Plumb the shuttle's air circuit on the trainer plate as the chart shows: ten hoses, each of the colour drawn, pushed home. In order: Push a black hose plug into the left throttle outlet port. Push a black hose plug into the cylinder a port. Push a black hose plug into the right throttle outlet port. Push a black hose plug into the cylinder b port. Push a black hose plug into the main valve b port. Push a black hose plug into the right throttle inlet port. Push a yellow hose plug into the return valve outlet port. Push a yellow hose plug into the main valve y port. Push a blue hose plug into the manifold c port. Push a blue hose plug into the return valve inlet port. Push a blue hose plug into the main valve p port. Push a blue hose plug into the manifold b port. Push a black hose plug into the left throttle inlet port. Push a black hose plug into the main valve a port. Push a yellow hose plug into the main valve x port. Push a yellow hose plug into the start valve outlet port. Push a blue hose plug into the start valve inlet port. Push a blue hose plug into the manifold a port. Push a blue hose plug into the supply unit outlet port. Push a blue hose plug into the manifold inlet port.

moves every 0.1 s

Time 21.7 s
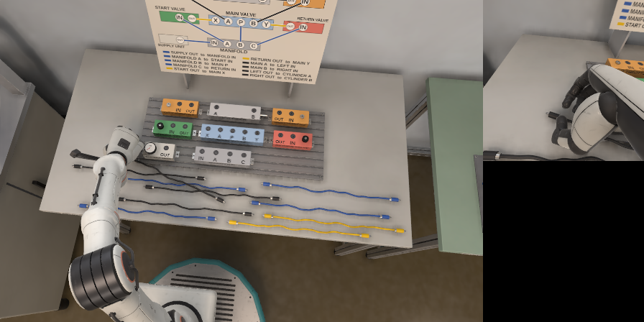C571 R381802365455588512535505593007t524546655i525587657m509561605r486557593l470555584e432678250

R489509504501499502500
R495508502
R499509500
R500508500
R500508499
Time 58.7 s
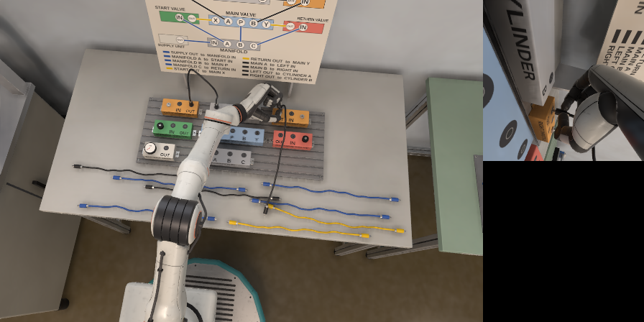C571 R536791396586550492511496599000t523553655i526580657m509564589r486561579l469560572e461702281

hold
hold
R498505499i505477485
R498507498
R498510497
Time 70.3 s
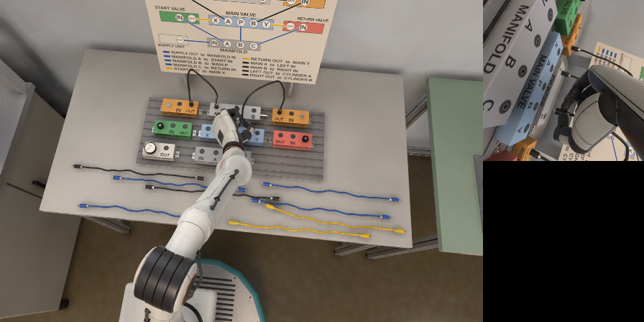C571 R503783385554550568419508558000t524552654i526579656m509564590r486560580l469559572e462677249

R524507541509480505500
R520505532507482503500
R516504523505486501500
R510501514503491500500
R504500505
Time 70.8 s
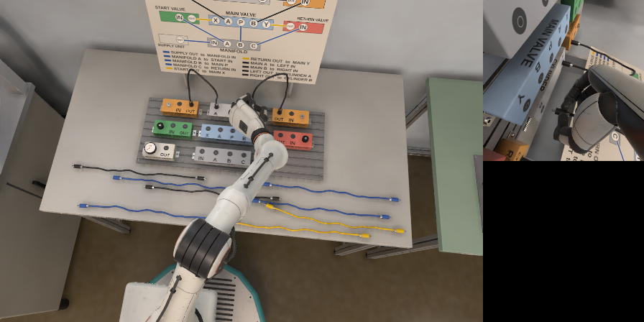C571 R510785400533545583407501536000t524552654i526579656m509564590r486560580l469559572e477691264

hold
Rt505522489i504481489m500501499r499501499
hold
hold
hold
hold
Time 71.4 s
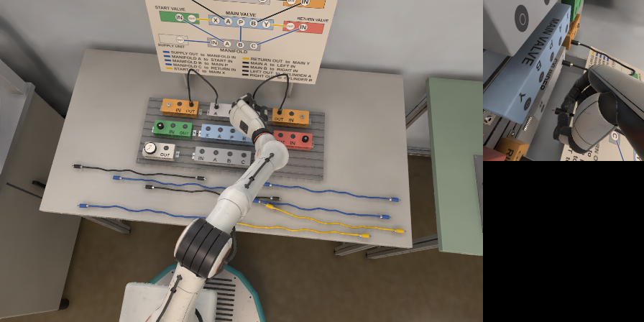C571 R510785400533545583407500537000t524552654i526579656m509565589r485561579l469559572e477692264

R502503501500500503500
R504506503499500506500
R504508503499500505500
R501505501t503522489i504478487
R499506499
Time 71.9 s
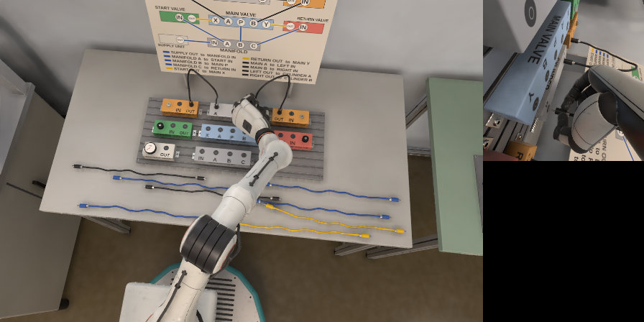C571 R511789401530548583407495537000t524552654i526579656m509565589r485561579l469559572e480695267

R500505499500500500500
R500505499
R501505499
R501507499
R502508498
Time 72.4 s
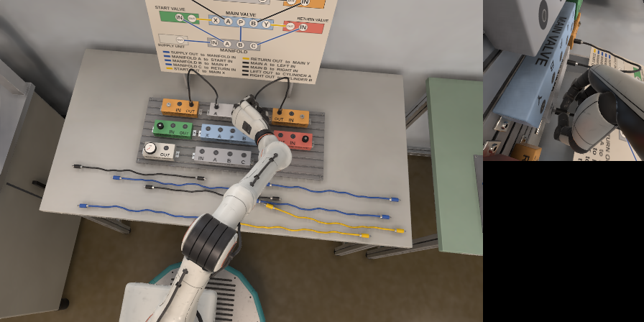C571 R511791401530547583407495537000t523552654i528579656m509565589r485561579l469559572e480696268

R503510498
R504512498
R504513498
R503514498
R503510498
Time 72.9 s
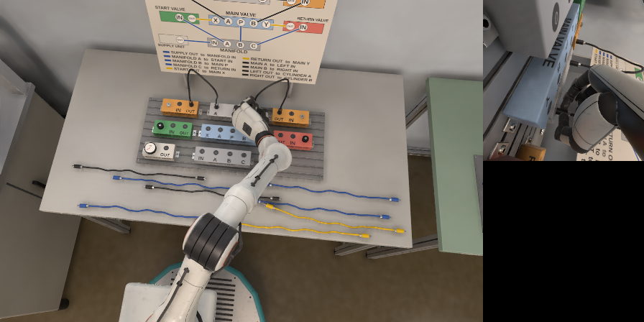C571 R511793401530547583407495536000t522553654i528579656m509565589r485561579l469559572e481697268

hold
hold
R502506499
R501503499500500500500
R501500499
R500497499
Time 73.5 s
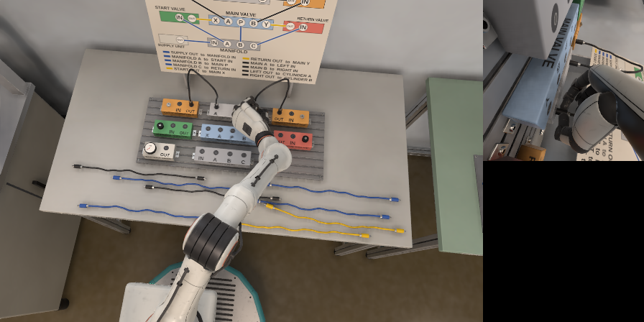C571 R511793401530547583407494537000t523553654i528579656m509565589r485561579l469559572e481697268

hold
hold
Rt504522488
Rt503516492i501484491m500498504r500499502l501499502
Rt502503497i499497496m499499508r500497509l501498507
Rt502495500i499507500m499497512l502496509
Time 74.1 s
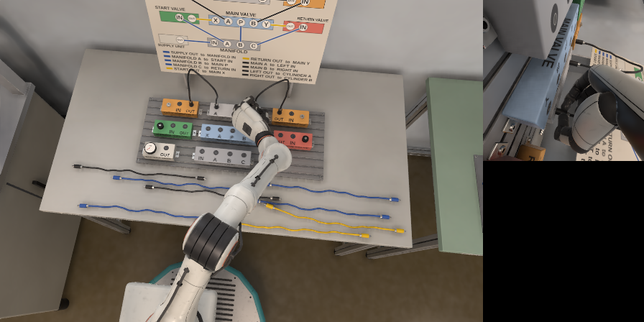C571 R511793401530547583407494537000t523552654i526579656m509563593r486559582l469558575e481697268

R500498500t501494500i499509500m500499508l501497509
Rt501494501i499508501r500500503
Rt500496501i499503501m500500503r500500503
Rt500499500m500500503r500500503l500500502
R499498498i500499500m500500503r500500503
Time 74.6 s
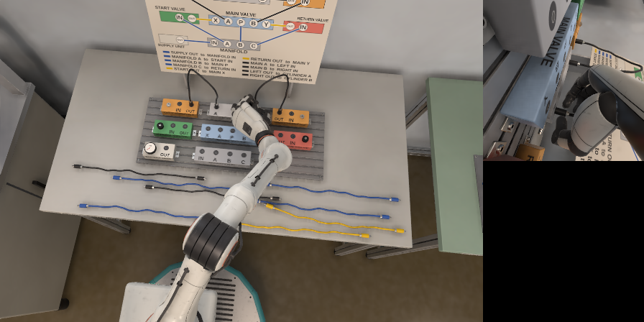C571 R511792401530547583407494537009t525545655i525589657m509561602r486558591l470555584e481697268

R496492490t500501500m500501503r500500503
R492486482500501501500r500499502
R486484477499503504500
R480485477497505508500
R472489482495509513500
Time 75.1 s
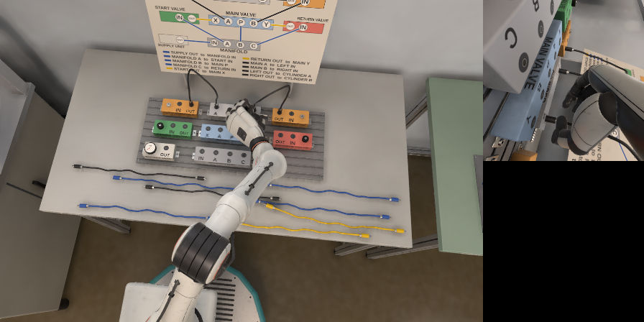C571 R506786392530550581409489541008t525546654i525588657m509562605r486557594l469555585e476688260

R466494487493512517500
R461497488492514519500
R460496487492515521500
R460495487493514521500
R459496487493514521500
